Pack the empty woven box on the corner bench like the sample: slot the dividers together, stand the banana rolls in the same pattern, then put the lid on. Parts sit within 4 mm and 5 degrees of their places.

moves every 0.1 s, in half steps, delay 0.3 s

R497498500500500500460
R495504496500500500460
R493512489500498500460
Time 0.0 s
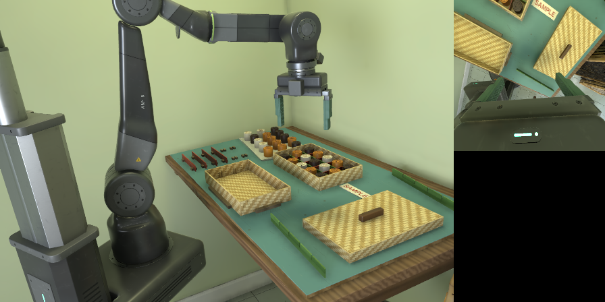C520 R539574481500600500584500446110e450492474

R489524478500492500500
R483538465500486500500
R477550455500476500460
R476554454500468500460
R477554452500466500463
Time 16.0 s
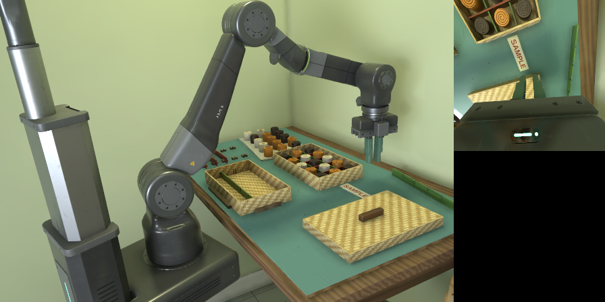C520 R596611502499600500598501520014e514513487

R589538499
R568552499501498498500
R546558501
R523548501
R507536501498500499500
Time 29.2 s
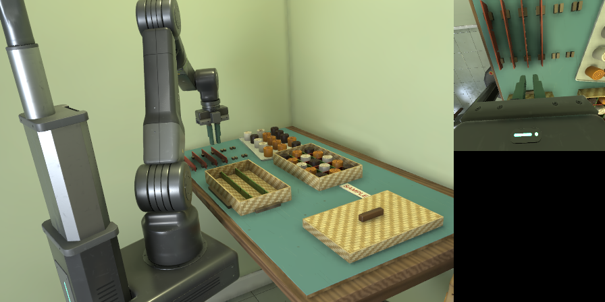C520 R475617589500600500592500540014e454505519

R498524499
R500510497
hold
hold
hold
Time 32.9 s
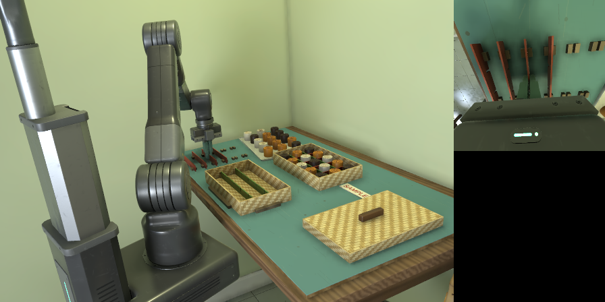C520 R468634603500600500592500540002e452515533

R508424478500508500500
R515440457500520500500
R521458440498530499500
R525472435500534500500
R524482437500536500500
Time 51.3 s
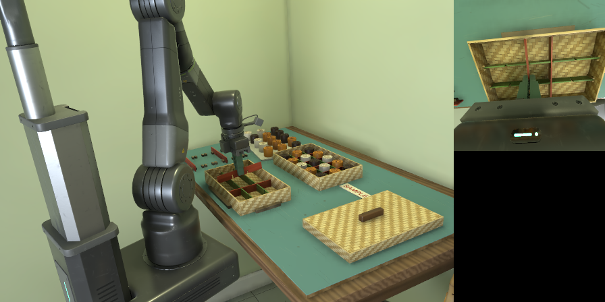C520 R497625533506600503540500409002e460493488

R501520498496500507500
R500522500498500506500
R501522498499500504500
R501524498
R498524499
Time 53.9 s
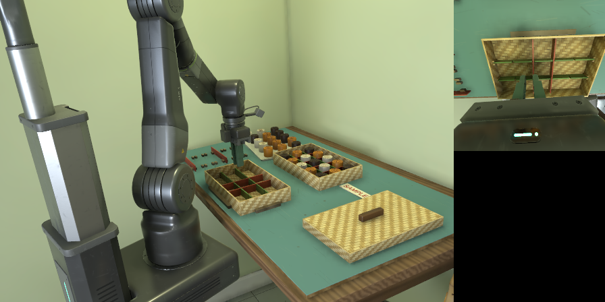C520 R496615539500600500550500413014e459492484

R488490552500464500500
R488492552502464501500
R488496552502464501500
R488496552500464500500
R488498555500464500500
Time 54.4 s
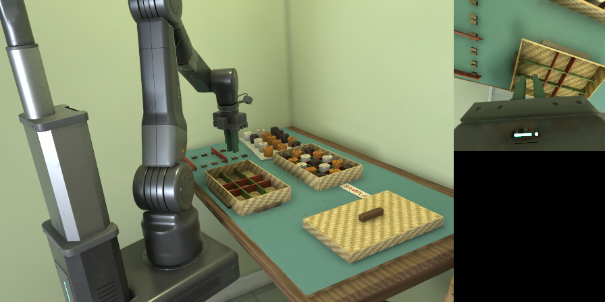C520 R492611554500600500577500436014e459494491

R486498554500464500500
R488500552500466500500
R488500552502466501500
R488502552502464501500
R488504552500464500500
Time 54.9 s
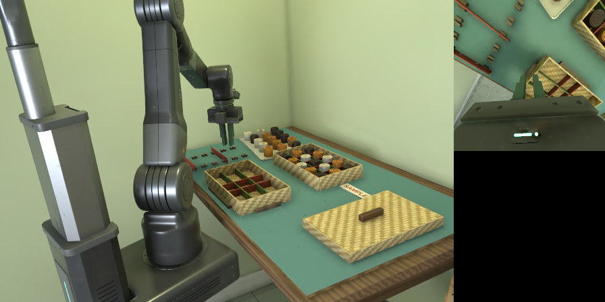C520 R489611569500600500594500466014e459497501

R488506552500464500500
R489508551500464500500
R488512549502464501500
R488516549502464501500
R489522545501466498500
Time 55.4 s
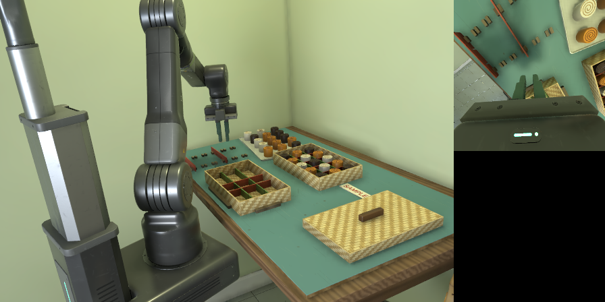C520 R485612584500600499600500500014e458502512

R491530542501466498500
R491542539502468501500
R492550532502474501500
R496546517500484500500
R498534506501492498500
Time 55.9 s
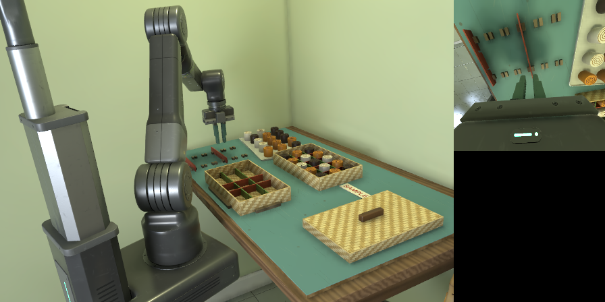C520 R481620597500600500594500533014e458509525

R500520500
R500508497
hold
hold
hold
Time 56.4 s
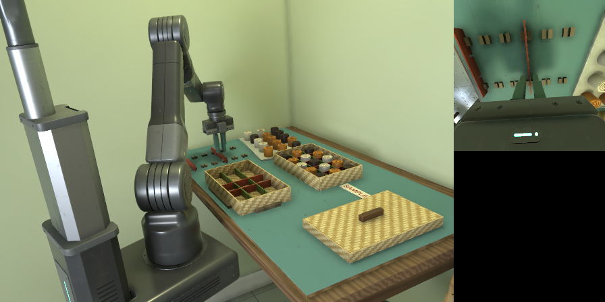C520 R481629600500600500591500541014e458514530

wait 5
R496504507
R492512516
R491520521
R491522521
R492520516
R494512511
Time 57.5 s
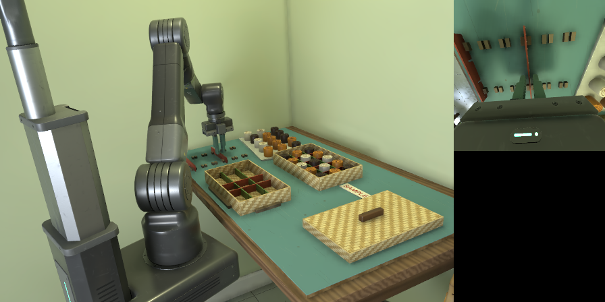C520 R479632604500600500591500541014e457516534

R496506505
R499502502
hold
hold
R500498497500500500486
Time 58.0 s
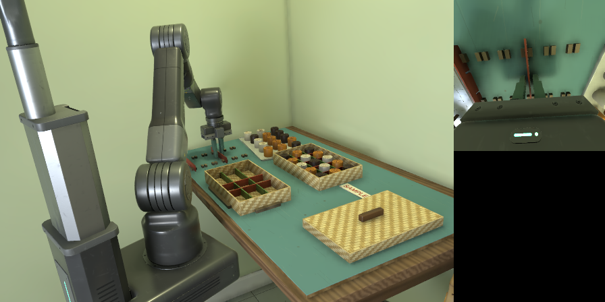C520 R478636607500600500591500541014e457519537

hold
hold
hold
hold
hold
R500486497
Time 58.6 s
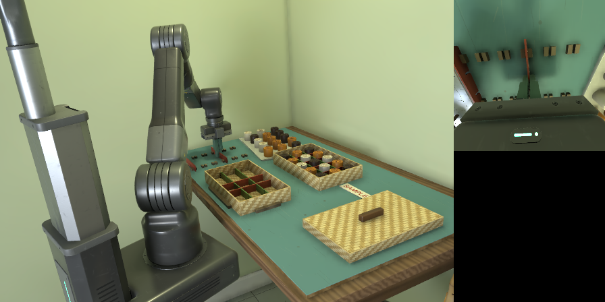C520 R478636607500600500591500541002e457520537

R500472497
R500448497
R501430496
R503422487500504500500
R506424474500508500500
R514438449500518500500
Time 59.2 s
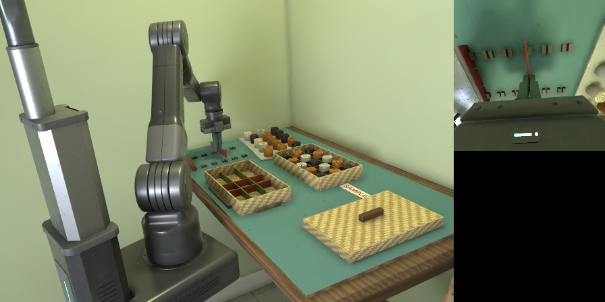C520 R478625607500600500591500541002e456515532

R519456427499528502500
R521472421499534502500
R521484424500538500500
R521492424500538500500
R521494424500538500500
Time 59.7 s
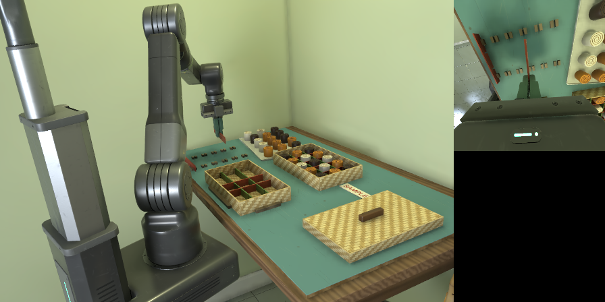C520 R482611592500600500598500521002e458504517

R520494423498536499500
R521496424498536499500
R521498424500538500500
R521500424500538500500
R521500424500536500500
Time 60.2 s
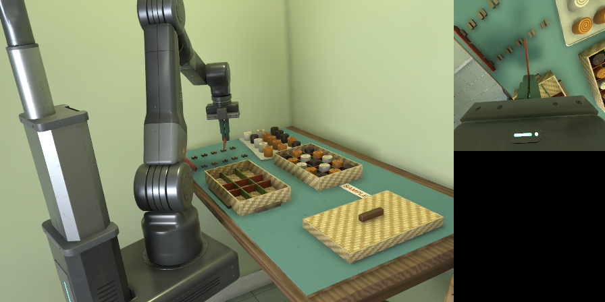C520 R489609572500600500599500485002e459497502

R521498424500536500500
R521498424500538500500
R521498424498538499500
R520500426498538499500
R520500426500536500500
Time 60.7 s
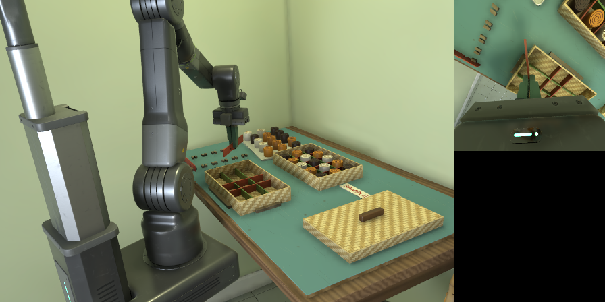C520 R495609553500600501589500454002e459494491

R521500424499536502500
R521500424499538502500
R520504426498538499500
R521508424498536499500
R523514423500530500500
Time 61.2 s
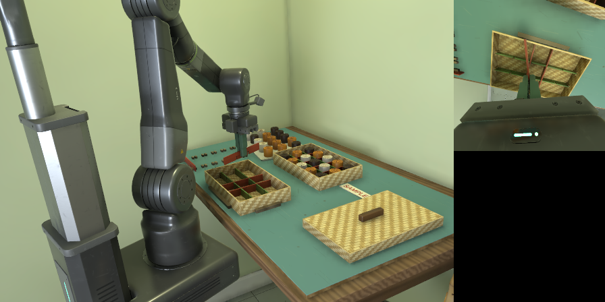C520 R502610530499600500563501422002e458491476

R521518424500524500500
R516522443498514499500
R510524466498506499500
R504520485
R501512496
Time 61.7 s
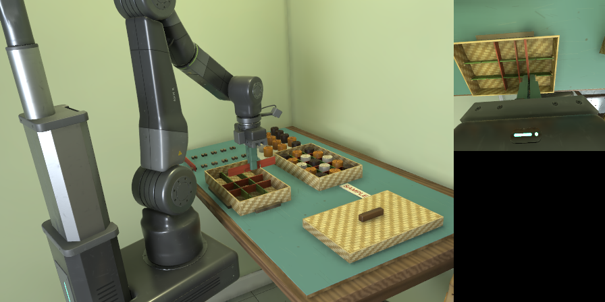C520 R508614511500600501541501409002e457490470

hold
hold
hold
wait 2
R500500503
hold
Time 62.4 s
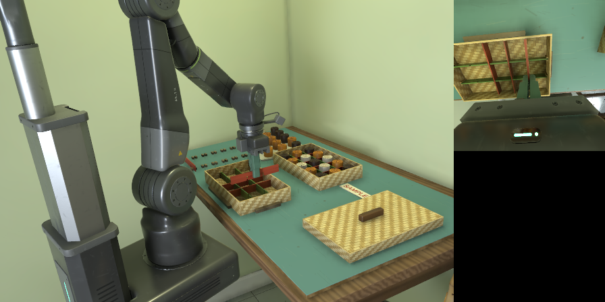C520 R508617509500600500540500409002e458490472

hold
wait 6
R500510500501500496500
R500520500504500493500
R500526500504500493500
R503526500504500493500
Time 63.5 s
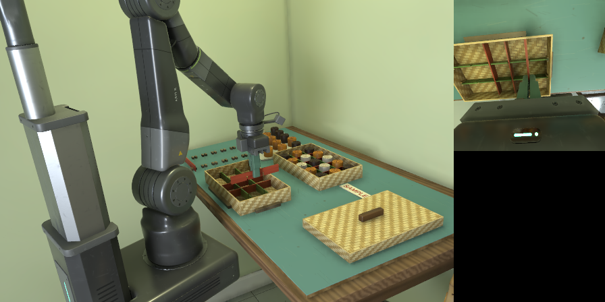C520 R508618509501600500540500409002e459490472

R502520501502500494500
R498516499
R497510497
R494506498
R494506498
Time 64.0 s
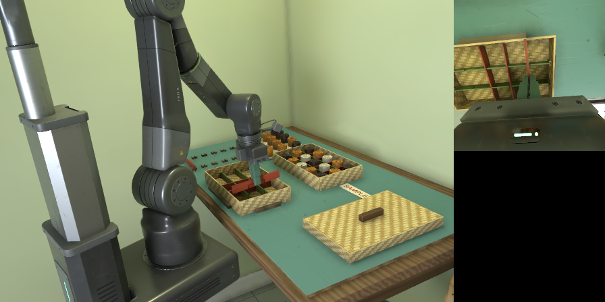C520 R509624510507600503540500409002e461491476

R498508499
R498510499499500502500
R498512499498500506500
R498516499498500509500
R498520499496500507500
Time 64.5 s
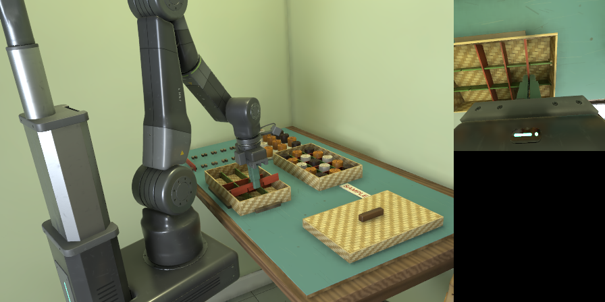C520 R508626509506600503541500409002e462491478

R498522499498500506500
R500522500499500504500
R498522499499500502500
R498524499
R498520499
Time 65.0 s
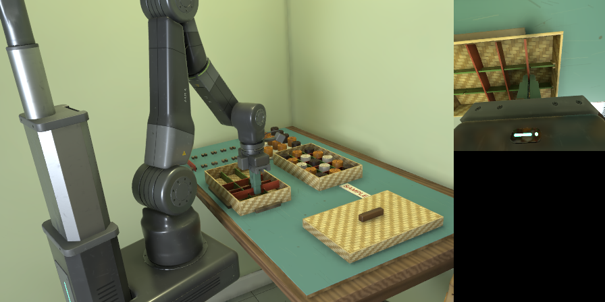C520 R508632509500600501541500409002e468493484

R498522499
hold
hold
hold
R500508500
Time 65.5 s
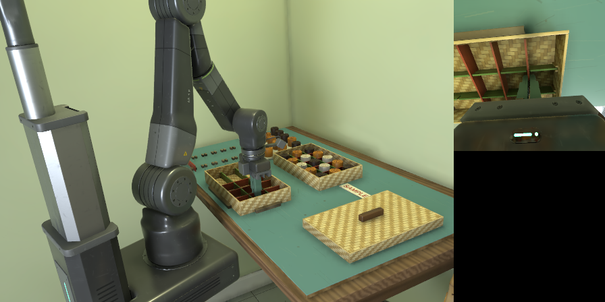C520 R508635509500600500541500409002e471495488

R500512500
hold
hold
R500508500
R500504500
R498502499
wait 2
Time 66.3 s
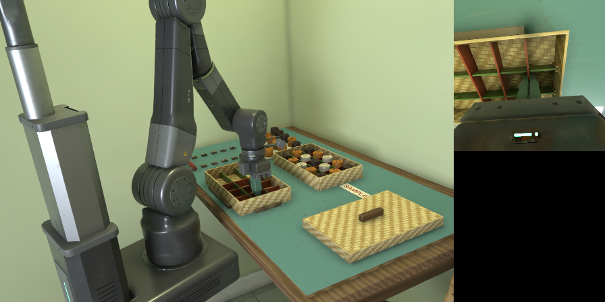C520 R508635509500600500541500409002e471495488

R500502500500500500512
hold
hold
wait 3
R498488499
R498474499
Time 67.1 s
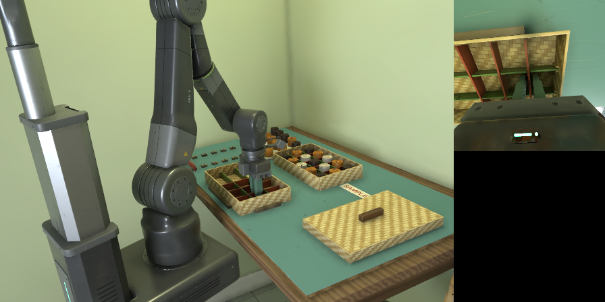C520 R508635509500600500541500409014e471495488

R500452500
R499434502
R490426512500496500500
R480430527500490500500
R469446547500478500500
R459464562500468500500
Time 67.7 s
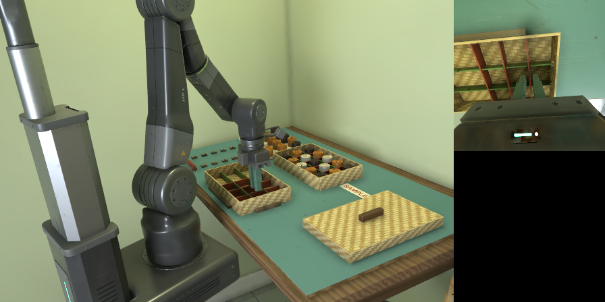C520 R508623510500600500541500409014e461491475

R455478567500464500500
R455486564500464500500
R456492562502464501500
R458498564502462501500
R458500564502462501500
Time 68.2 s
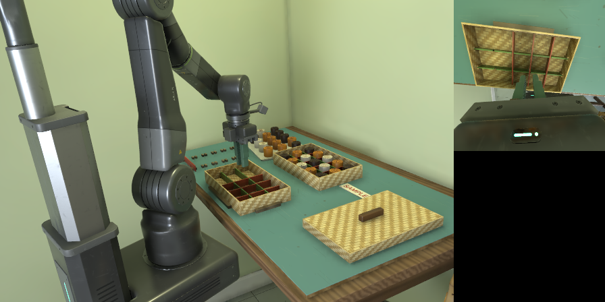C520 R497611524501600500563499422014e455490472

R456500562502464501500
R456500562500464500500
R456500562500462500500
R458500564502462501500
R458500564502464501500
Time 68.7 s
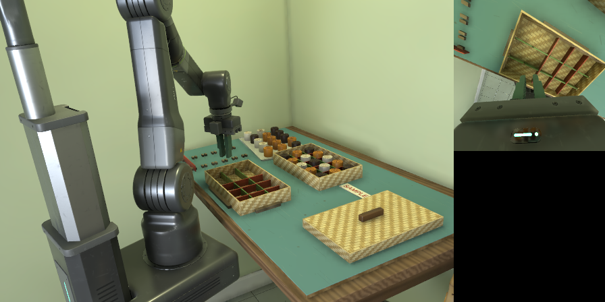C520 R485611542500600500586500449014e455491480

R456498562502464501500
R457500561500464500500
R457502561500464500500
R458504564502462501500
R459508562502462501500
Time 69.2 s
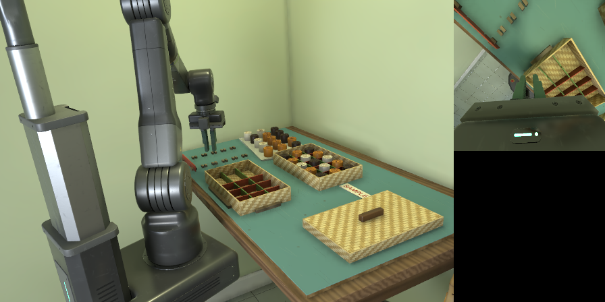C520 R472611560500600500599500483014e452494492

R459514559500464500500
R459522559500464500500
R461530556502464501500
R466546547502470501500
R474558538502478501500
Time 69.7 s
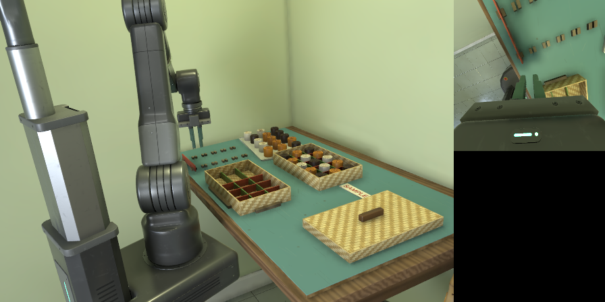C520 R460614577501600500598499519014e448499506

R484552523502488501500
R494538508500494500500
R498522499500498500500
R500512497
hold
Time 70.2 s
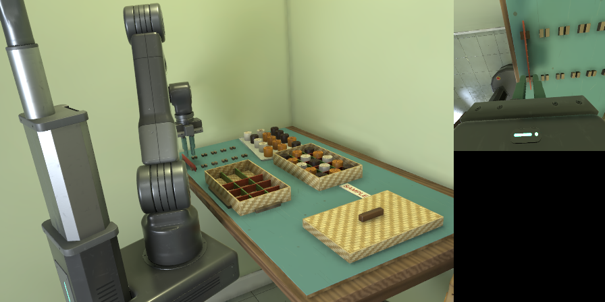C520 R452627588500600500592500540014e444506520

hold
R500498500
hold
hold
hold
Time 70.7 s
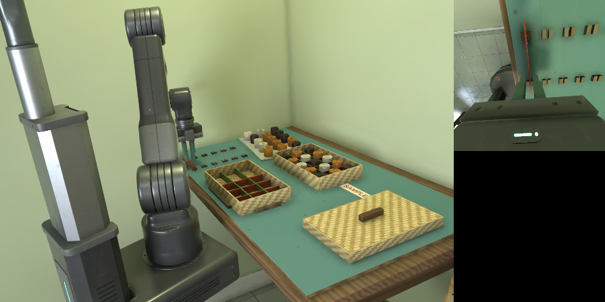C520 R452629588500600500591500540014e444507521

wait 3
R498504506
R494512516
R492520522
R491524521
R492518516
R495512512
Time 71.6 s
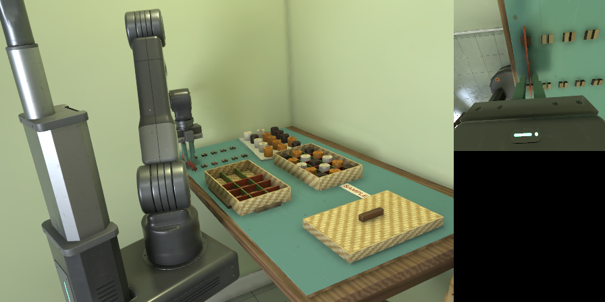C520 R451631590500600500592500540014e443508523

R498506506
R499504502
hold
hold
R500498497500500500486
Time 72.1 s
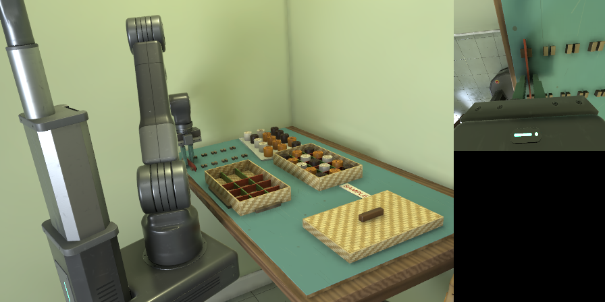C520 R449636594500600500592500540014e442512528

hold
hold
hold
hold
hold
hold
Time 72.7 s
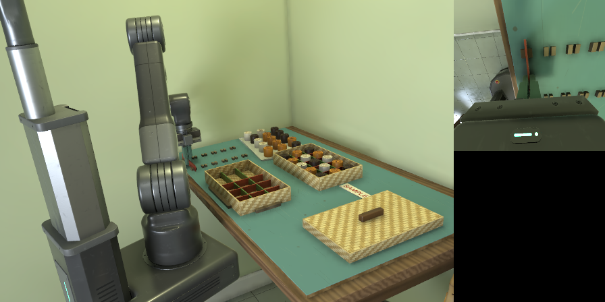C520 R449636594500600500592500540002e442512528

hold
R501498496
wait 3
R500488497
R500474497
R501452498
R501434498
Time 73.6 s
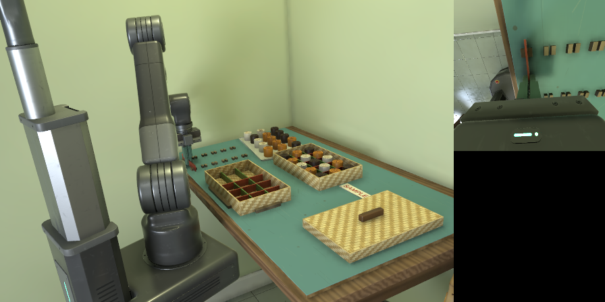C520 R449635594500600500592500540002e442512528

R505426491500504500500
R510426485500510500500
R520442475500522500500
R528460466500530500500
R532474462500534500500
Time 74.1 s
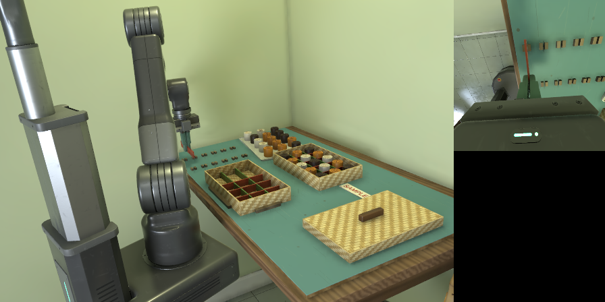C520 R450618592500600500593500537002e444505518

R532482462500536500500
R531488463500536500500
R529490462500536500500
R529492462500536500500
R532494462500536500500
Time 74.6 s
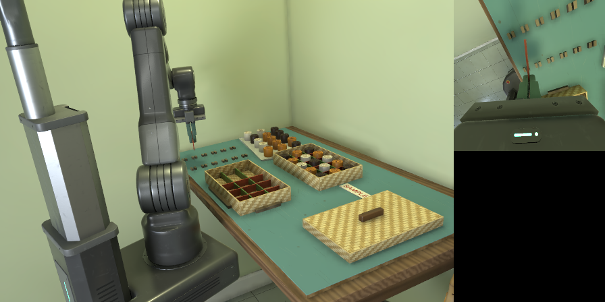C520 R459611583500600500600500505002e448499508

R532496462498536499500
R532496462500536500500
R532498462500536500500
R532498462500534500500
R530500460500534500500
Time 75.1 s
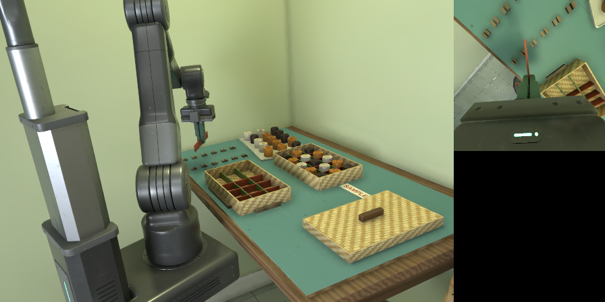C520 R467610573500600500595500470002e451496500

R530500460500536500500
R532500462498536499500
R532500462498536499500
R532502462500536500500
R532504462500536500500
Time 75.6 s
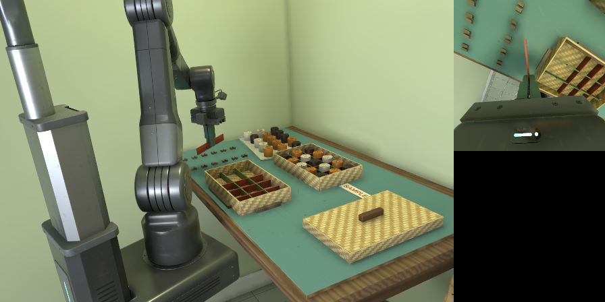C520 R476610564500600500582500442002e454494494

R531506463500536500500
R531506463500534500500
R533512457500532500500
R536516457500530500500
R528520466498520499500
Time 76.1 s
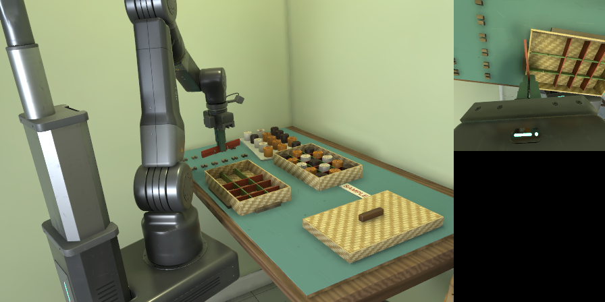C520 R485611553499600500554500416002e456493488

R518522478
R509518489501502498500
R501510496
R498502499500500500500
hold
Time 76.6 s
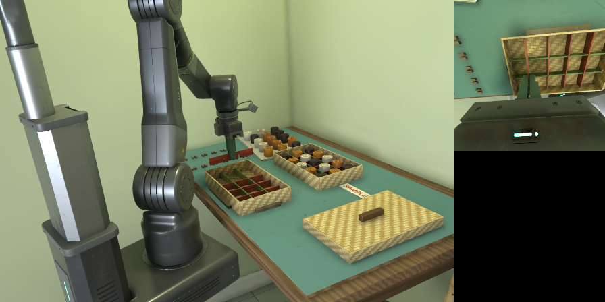C520 R492616546500600500541500409002e458493488

hold
R500500497
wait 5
R502510501503500497500
R502520501504500493500
R503524500505500491500
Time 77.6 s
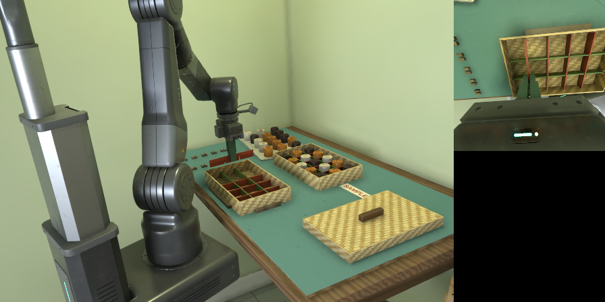C520 R492617545500600500541500409002e459493489

R503524500504500493500
R503520500
R500516500501500498500
R497510497
R494506495
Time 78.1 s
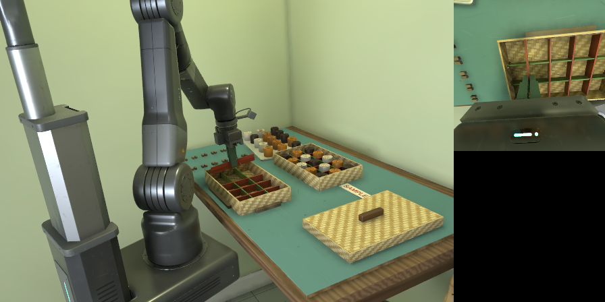C520 R493623546506600503540500409002e459494493

R495506496
R497508497
R498510499499500502500
R500512497497500503500
R500516497496500507500
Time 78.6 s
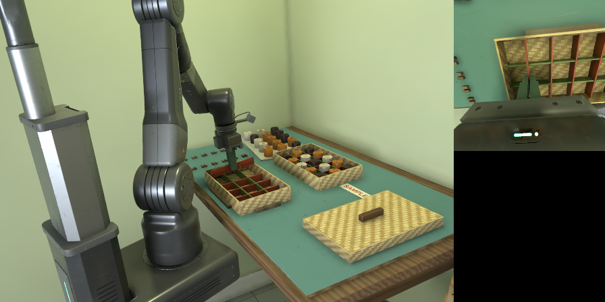C520 R492626546506600503541501409002e459495494

R498520499497500510500
R498522499
R500522497497500503500
R500522497499500502500
R500524497
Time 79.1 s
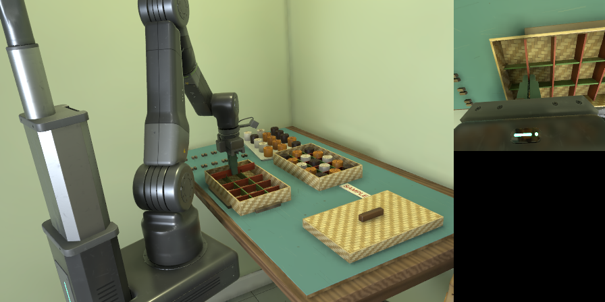C520 R492630546501600501541500409002e462497500

R500520497
R500514497
R500508497
hold
hold
